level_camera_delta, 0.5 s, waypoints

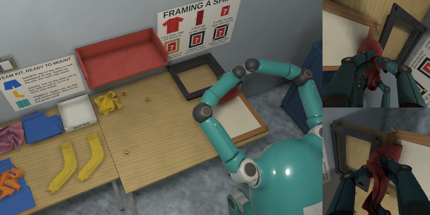R 442 1312 1168, -18 91 38, 61 40 -69, 1, tips 0 -9 143, 12 9 145, -12 9 145. L 358 1287 1088, -17 91 38, -59 -40 70, 0, tips 0 6 142, 12 -8 144, -12 -9 145. Base. Camera 1491, 1 81 59, 100 -1 0

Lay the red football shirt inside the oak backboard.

R568583362496520507499t500519490i500486494m500485493 L553607371497520509500t500484491i500514493m500515493 B500500500
